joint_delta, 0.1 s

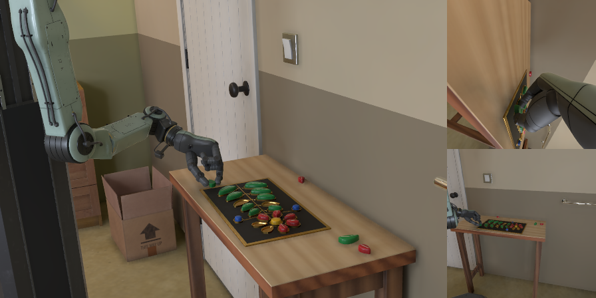R joints -99 0 92 -62 -92 24, 233 372 31, 65 -47 -60, 58 81 0, 4, tips 20 41 148, 21 75 150, 8 52 84, -13 49 75. Torso joints 726. Base. Camera 1219 -773 575, -60 74 -29, 79 61 -7

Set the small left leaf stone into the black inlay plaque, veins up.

R504494549516492469496t501506499i501494499m500500496r500501497 B500500500
